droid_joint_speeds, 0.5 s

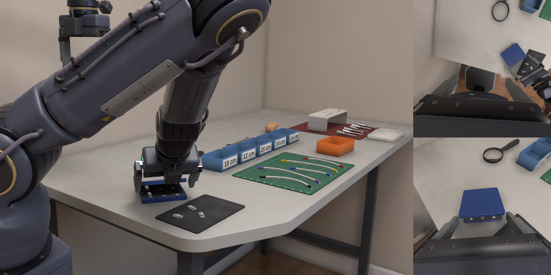R joints 64 36 55 127 -67 11 -5, 444 -203 44, 48 44 -75, 68 -74 0, 110. L joints -41 31 -6 72 -13 88 37, 446 5 288, 0 0 -100, 0 -100 0, 110. Torso joints 460. Camera -301 -672 358, 87 43 -23, 44 -90 1

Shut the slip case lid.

[-0.14, -0.08, 0.13, -0.12, 0.22, 0.47, 0.00, 0.00, 0.00, 0.00, 0.00, 0.00, 0.00, 0.00, 0.00, 0.00, 0.000]
